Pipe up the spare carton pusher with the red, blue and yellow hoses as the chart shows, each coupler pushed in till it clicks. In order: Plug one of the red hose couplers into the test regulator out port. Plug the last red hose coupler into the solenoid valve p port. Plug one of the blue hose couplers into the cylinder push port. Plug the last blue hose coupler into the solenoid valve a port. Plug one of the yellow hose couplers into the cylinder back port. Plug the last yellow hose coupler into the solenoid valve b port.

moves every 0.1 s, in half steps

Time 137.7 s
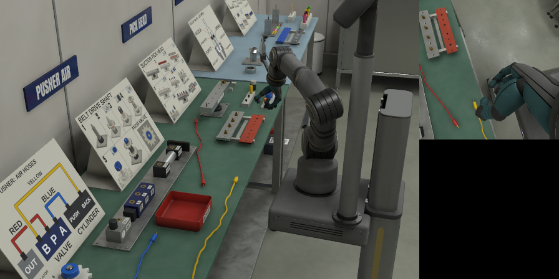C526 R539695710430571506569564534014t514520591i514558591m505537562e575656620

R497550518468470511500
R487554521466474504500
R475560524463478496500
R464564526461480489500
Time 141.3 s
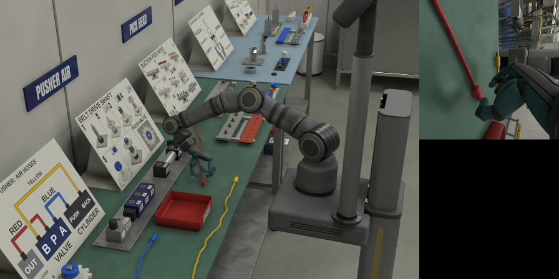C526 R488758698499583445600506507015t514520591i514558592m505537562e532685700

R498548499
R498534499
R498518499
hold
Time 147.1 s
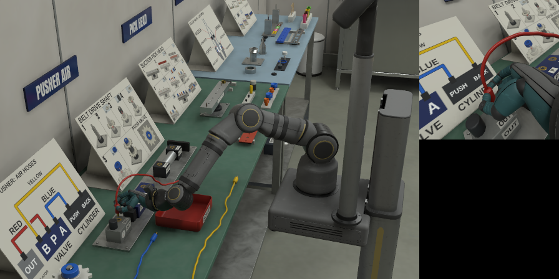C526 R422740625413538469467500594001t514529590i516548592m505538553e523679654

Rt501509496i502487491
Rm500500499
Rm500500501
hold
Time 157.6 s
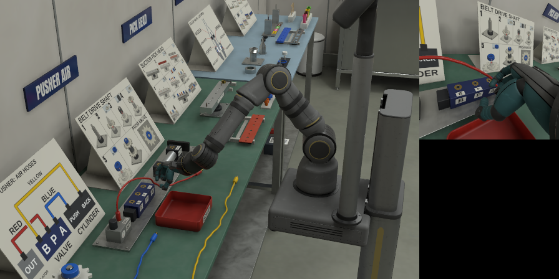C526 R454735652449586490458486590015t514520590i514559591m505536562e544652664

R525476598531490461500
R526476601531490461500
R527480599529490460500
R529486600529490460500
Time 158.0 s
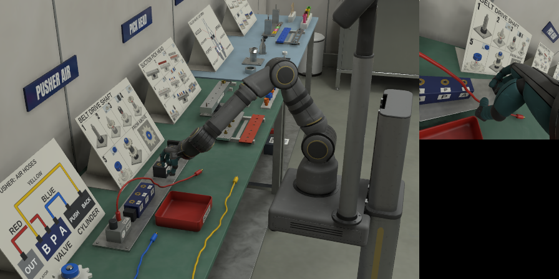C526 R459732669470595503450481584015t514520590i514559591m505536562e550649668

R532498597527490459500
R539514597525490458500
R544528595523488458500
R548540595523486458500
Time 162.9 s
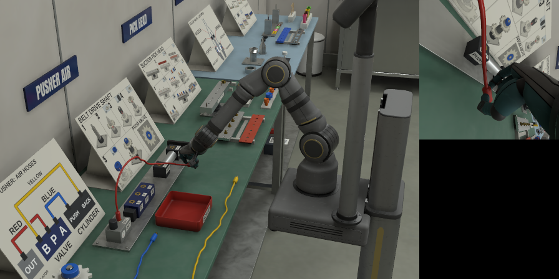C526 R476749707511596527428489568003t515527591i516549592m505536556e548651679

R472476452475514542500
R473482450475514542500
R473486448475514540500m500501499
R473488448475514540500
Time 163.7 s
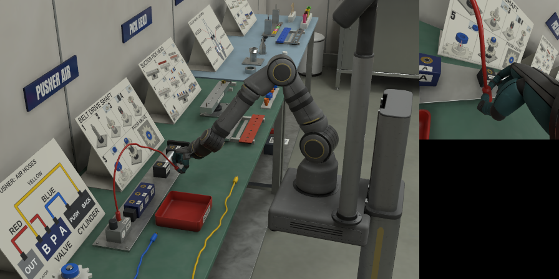C526 R466744689467594501448481583003t515527591i516549592m505537553e551649675

R465486454475516540500
R462486455475516540500
R461486458475514542500
R458486459475514542500e474518511
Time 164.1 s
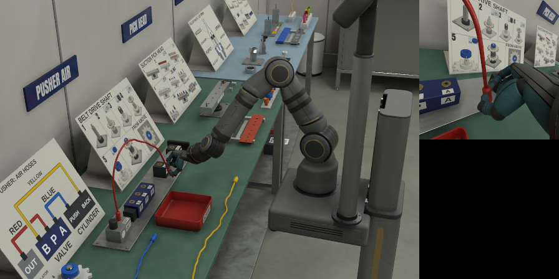C526 R459741681446584492460483590003t516527591i516549592m505537553e548650675

R458484459475514542500e471522512
R456484459475514542500
R458484459475514542500
R456488459475514540500
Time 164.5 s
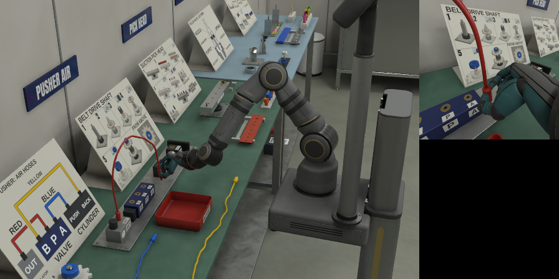C526 R451738673427567486471488595003t516527591i516549592m505537553e543654676

R454490458476514538500
R449498460478514534500
R446506468481512531500
R444514473485510526500
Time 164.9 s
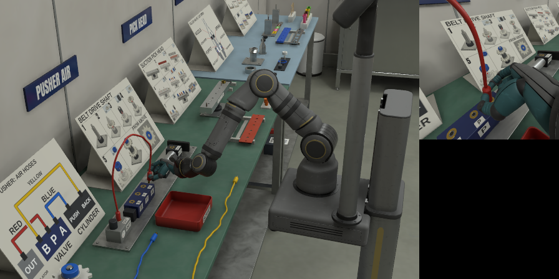C526 R443737666414549484480496598003t516527591i516549592m505537553e536661676

R445520480487506521500
R456518487492504514500
R469514492494502509500
R484506496498502506500
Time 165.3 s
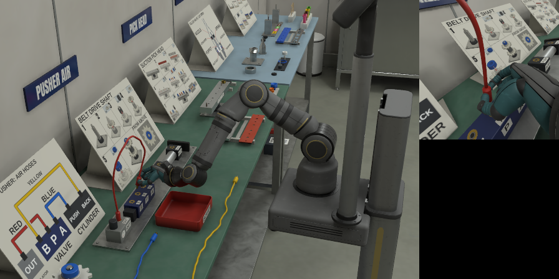C526 R434740663409539485483500599003t516527591i516549592m505537553e529669675

hold
hold
hold
hold
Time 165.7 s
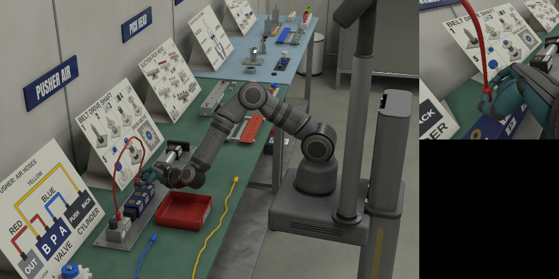C526 R433740663409538485484500599003t516527591i516549592m505537553e528670675

R500500500502500494500
R500500500504500489500
R498500499509500478500
R499500497510500470500
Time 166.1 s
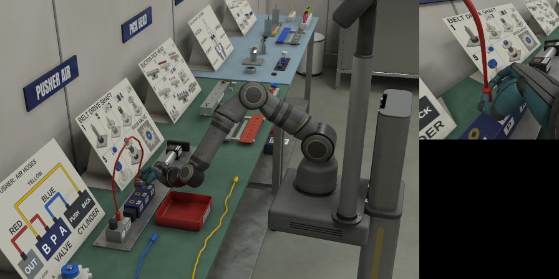C526 R433741663412545487484498599003t516527591i516549592m505537553e528669674

R500502496512500466500
R501504496511500468500
R501506498510500476500
R500506500506500485500
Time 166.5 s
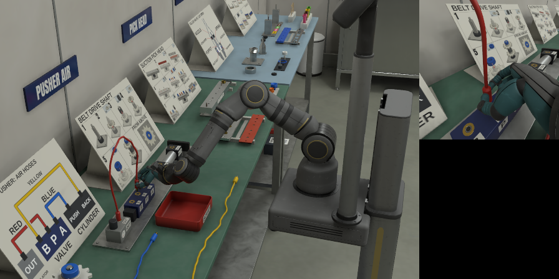C526 R434742662421560490483495598003t516527591i516549592m505537553e529668673

hold
hold
hold
hold
R501502503
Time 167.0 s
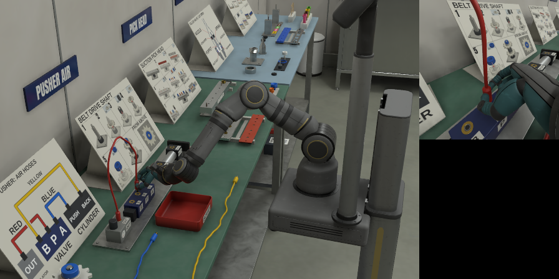C526 R434743662422562490483494598003t516527591i516549592m505537553e529668672

R501506503
R501508503
R501508503
R499508502
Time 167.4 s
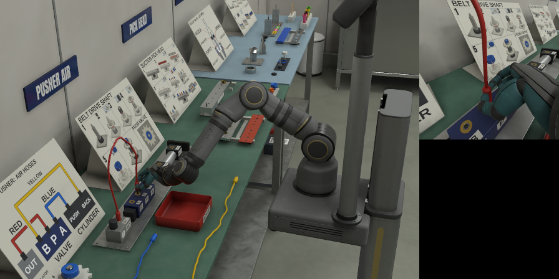C526 R434744662422562490483494598003t516527591i516549592m505537553e528669672

R500508500
R500508500
R502506501t501523484i505478482m500501499
hold
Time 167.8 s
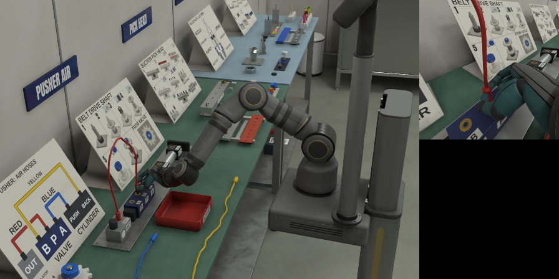C526 R434745662422562490483494598004t516527591i515549592m505538553e528670672

hold
hold
hold
hold
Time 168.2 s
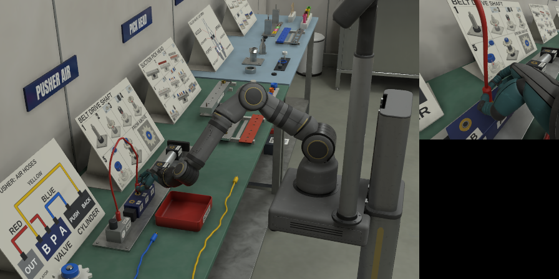C526 R434745662422562490483494598004t516527591i515549592m505538552e528670672

hold
hold
R499506502
R499510502
R500514500
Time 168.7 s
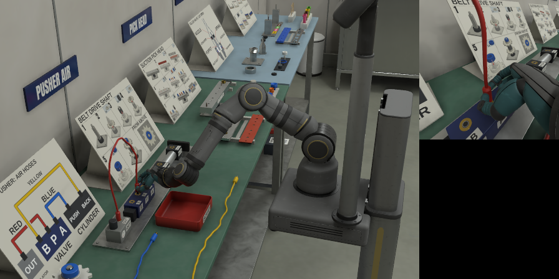C526 R434745662422561490483494598004t516527591i515549592m505538552e528670672

R500520500
R500524500
R501524498
R501526498
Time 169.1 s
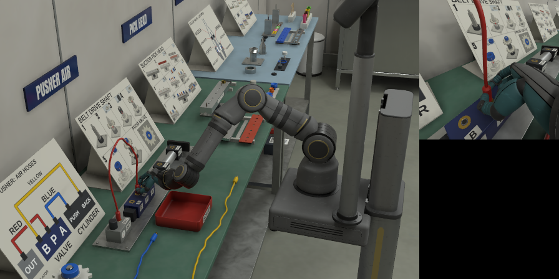C526 R434747662421561491484494598004t516527591i516549592m505538552e527671672

R501526498
R500526496
R500522494
R501520492
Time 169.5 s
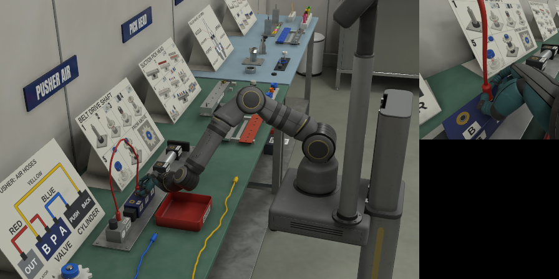C526 R434749662421561491484494598004t517528590i515549592m505538552e526672672

R502514490
R501512487
hold
R501512492499498497500
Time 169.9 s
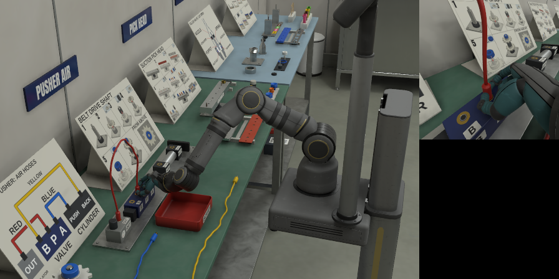C526 R434749662421561491484494599003t517528590i515550592m505538552e526673672

R500512496
R501512498
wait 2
R501508498t499522485i505477481
R501504498
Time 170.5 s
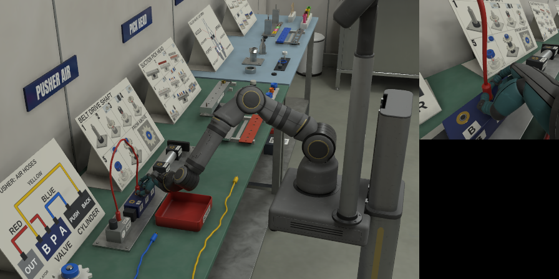C526 R434749662422562491483494598003t517528590i515550592m505538552e526672672

R500500500
R500496500
R501494503
R501492503
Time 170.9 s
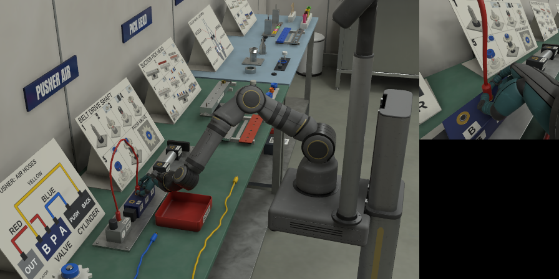C526 R434749662422562490483494598003t516528591i515549592m505538552e527672672

hold
hold
R501498503
R501500503
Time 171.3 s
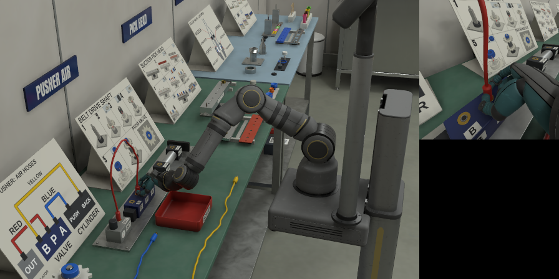C526 R434749662422562490483494598003t514528591i515549592m505538552e527672672

hold
hold
Rt501517490i504481486
Rt500506497i501493496
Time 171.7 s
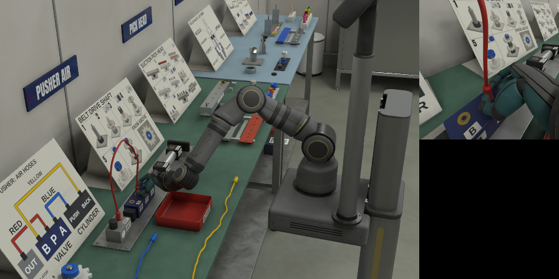C526 R434749662422562490483494598004t514528591i515549592m505538552e527672672

Rt500499500i500501500
Rt500499500
Rt500498500i500503500
Rt500497500i500503500
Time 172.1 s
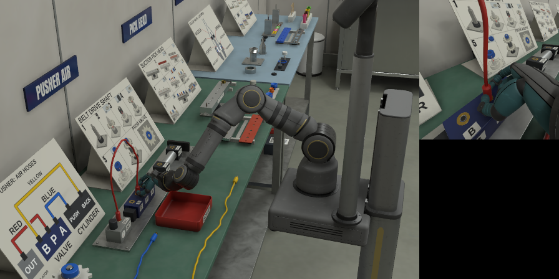C526 R434749662422562490483494598007t514526591i515551593m505538552e527672672

Rt499494500i499506500m500499501
Rt499492500i499507499m500499505
Rt500495500m500498506
Rt500498500m500499506
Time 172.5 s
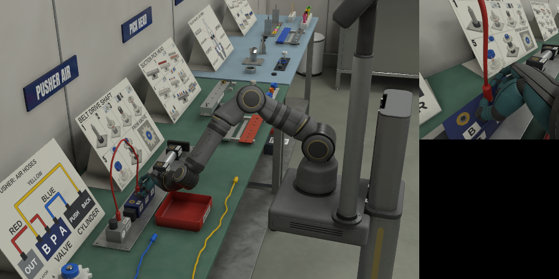C526 R434749662422562490483494598016t514519591i514558592m505537557e527672672

R502500501t500501500m500500505
R508498501m500500504
R514494501
R528488500501500498500
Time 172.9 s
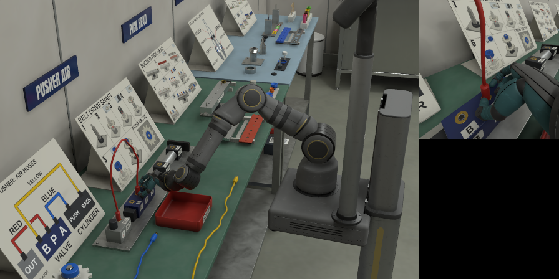C526 R435748662422562490483494598015t514520591i514559592m505536562e527671672

R536484497503498497500
R542480491508494490500
R539478483512488486500
R532474474518484477500
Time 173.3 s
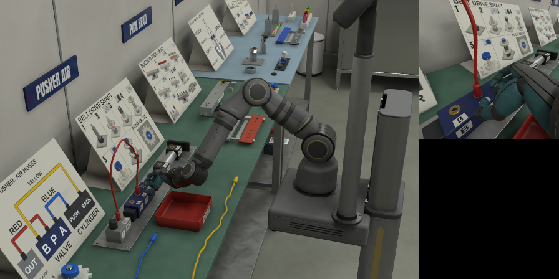C526 R441746661425565490480491598015t514520591i514559592m505536562e531666672

R523474464522480472500
R516474455525478469500
R513476447526476467500e510486485
R509476439526476467500
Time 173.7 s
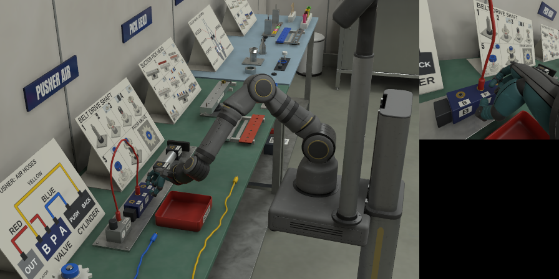C526 R445742652440580492464482591015t514520591i514559592m505536562e534662669

R506476436526476467500
R505474433528476468500
R505476433528476468500
R505478433528476468500
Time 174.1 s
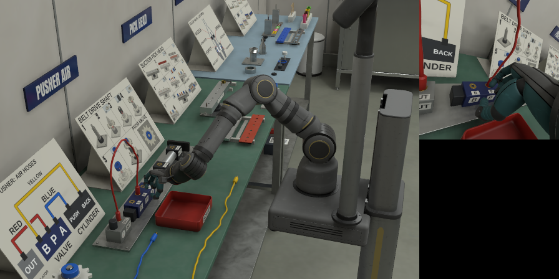C526 R447738641456590499448476582015t514520591i514559592m505536562e534661665

R505480433525476469500
R507488440526476467500
R507494445526476467500
R508502454526476467500
